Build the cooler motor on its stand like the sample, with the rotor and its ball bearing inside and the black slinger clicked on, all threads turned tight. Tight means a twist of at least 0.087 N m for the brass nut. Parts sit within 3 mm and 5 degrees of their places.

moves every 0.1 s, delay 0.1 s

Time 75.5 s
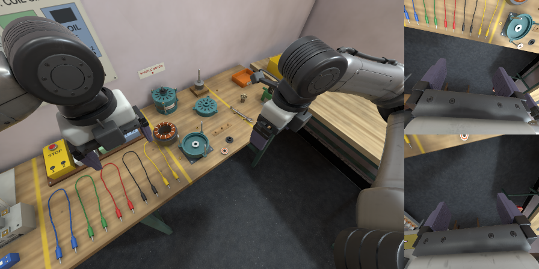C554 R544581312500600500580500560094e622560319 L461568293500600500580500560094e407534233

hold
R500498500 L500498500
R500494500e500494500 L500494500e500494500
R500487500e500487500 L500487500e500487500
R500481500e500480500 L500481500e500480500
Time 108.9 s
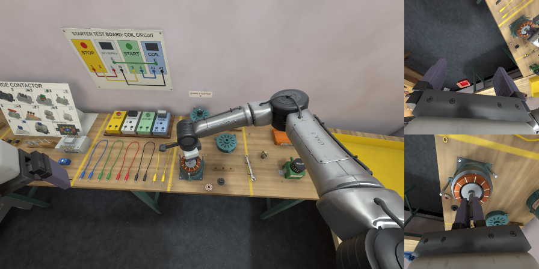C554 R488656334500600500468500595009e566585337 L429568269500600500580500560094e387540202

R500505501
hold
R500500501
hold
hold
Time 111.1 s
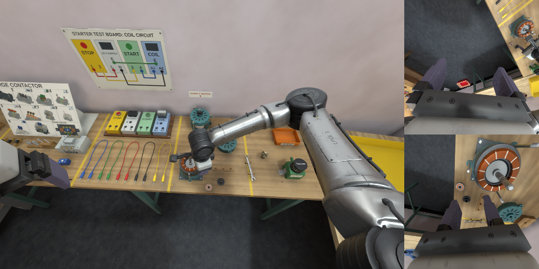C554 R501654320500600500468500595046e577584336 L429568269500600500580500560094e387540202

R515545484
R511543487
R508538490e497518495
R506530493e496514496
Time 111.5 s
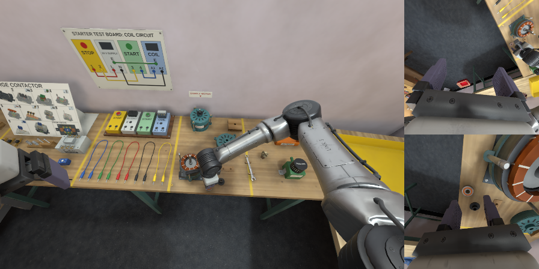C554 R507670313500600500468500595046e580594334 L429568269500600500580500560094e387540202

R503517497e498507498
hold
hold
hold
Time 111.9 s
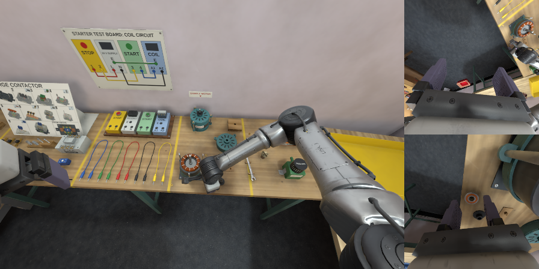C554 R509681311500600500468500595046e579598333 L429568269500600500580500560094e387540202

R501507501
R501514501
R501517500
R500514500
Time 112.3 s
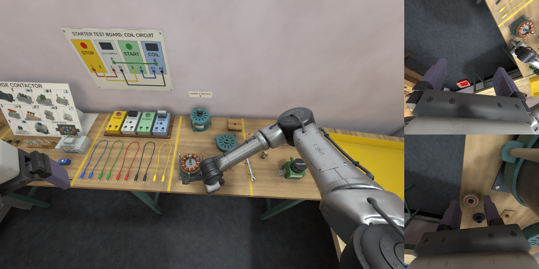C554 R509684311500600500468500595046e578599332 L429568269500600500580500560094e387540202

R500508500
hold
R500500500
R500500500500500500460
R500500500500500500460
R500500500500500500460
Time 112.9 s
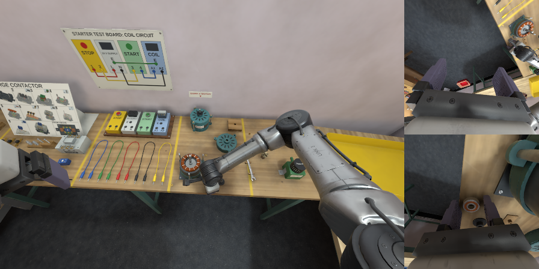C554 R509687311500600500468500595046e577601332 L429568269500600500580500560094e387540202

hold
R500500500500500500460
R500500500500500500465
hold
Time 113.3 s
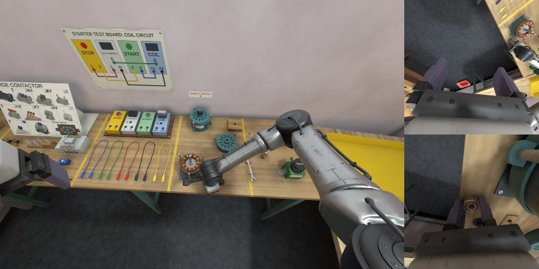C554 R509687311500600500468500595031e577601332 L429568269500600500580500560094e387540202

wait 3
R500498500
R500494500
R499477501
R498459503
R496449506
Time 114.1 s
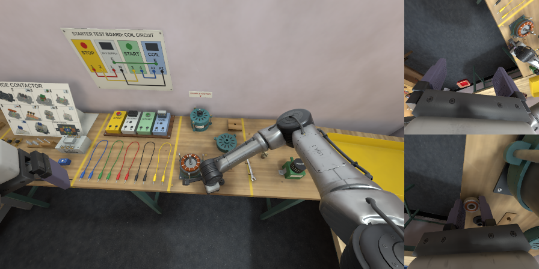C554 R509684311500600500468500595030e578600332 L429568269500600500580500560094e387540202

R493449507e504471508
R489450510
R486452515
R482458520
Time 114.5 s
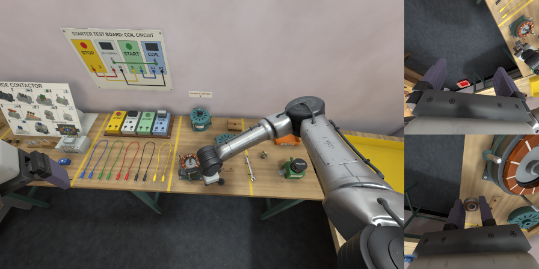C554 R507665313499600500468500595030e580589335 L429568269500600500580500560094e387540202

R477463525
R471472529
R469481532
R472494530
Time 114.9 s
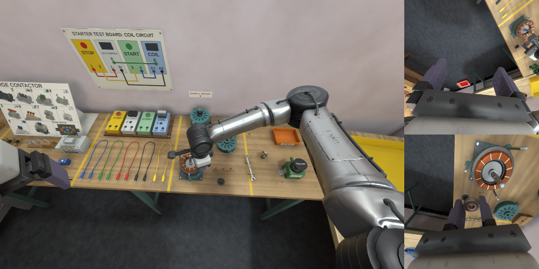C554 R497647324500600500468500595030e575581337 L429568269500600500580500560094e387540202

R477503524e479500501
R486505514e486498501
R495502505e495500500
hold
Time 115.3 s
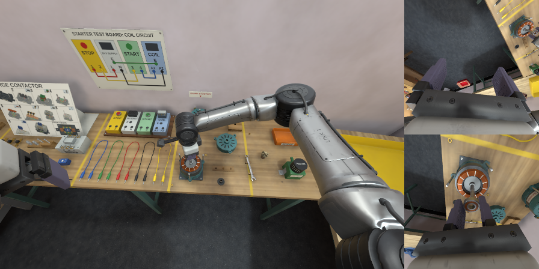C554 R487646334500600500468500595030e567580338 L429568269500600500580500560094e387540202

hold
hold
hold
hold
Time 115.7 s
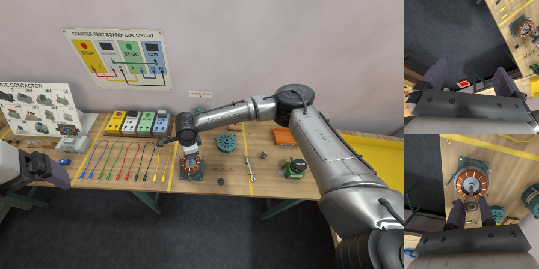C554 R488647334500600500468500595030e567581337 L429569269500600500580500560094e387540202

R500502500
R500505500
R500511500
R500516500
R500518500
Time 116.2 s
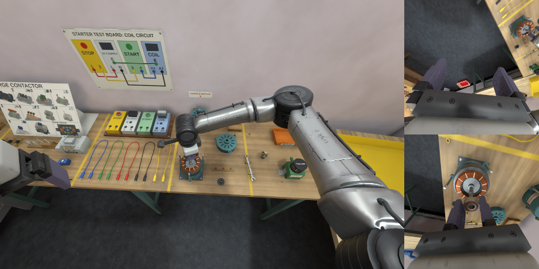C554 R488650334500600500468500595030e567582337 L429568269500600500580500560094e387540202

R500518499
R500516500
R500513500
R500511500
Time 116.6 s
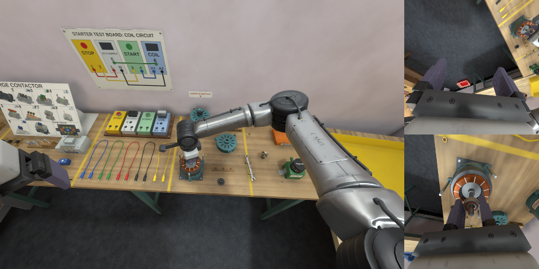C554 R488657334500600500468500595030e566586337 L429568269500600500580500560094e387540202

R500510500
R500507500
hold
hold
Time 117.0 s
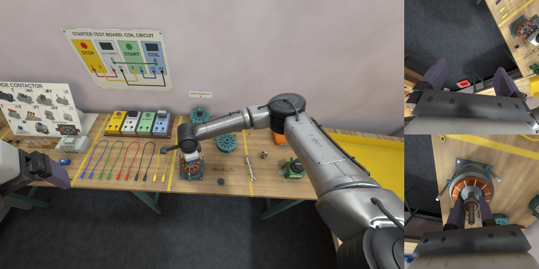C554 R488660334500600500468500595030e565588336 L429568269500600500580500560094e387540202

hold
R500500500500500500510
R500500500500500500508
hold
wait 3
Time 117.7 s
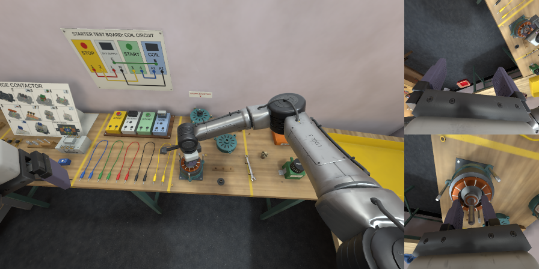C554 R488660334500600500468500595038e565588336 L429568269500600500580500560094e387540202

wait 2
R500498500
R500493500
R500492501500500500477e500491502
Re499495501
hold
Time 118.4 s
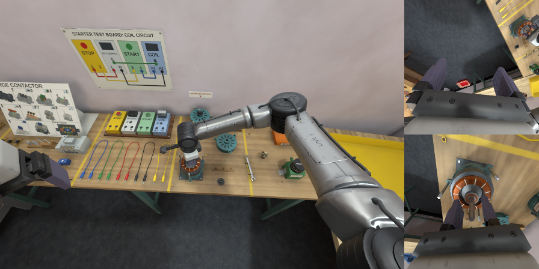C554 R488658334500600500468500595038e565587337 L429568269500600500580500560094e387540202

hold
hold
hold
hold
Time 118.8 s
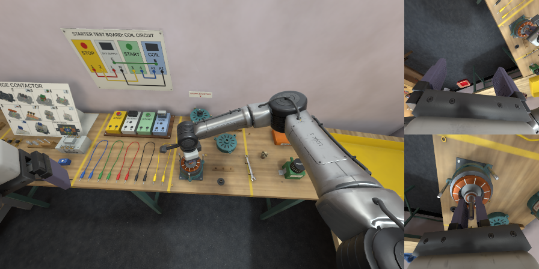C554 R488658334500600500468500595015e565587337 L429569269500600500580500560094e387540202

hold
R500502500
R500506500
R500510500
R500511500
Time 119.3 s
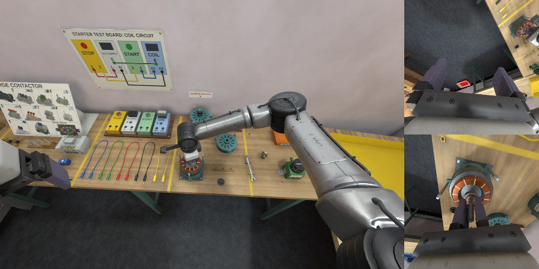C554 R488660334500600500468500595015e565587336 L429569269500600500580500560094e387540202

R500511500
R500512500
R500512499
R500512499
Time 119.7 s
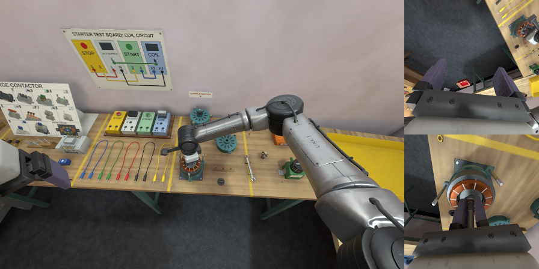C554 R488664334500600500468500595015e564590336 L429569269500600500580500560094e387540202

R501514499
R501515499
hold
hold
R501497499
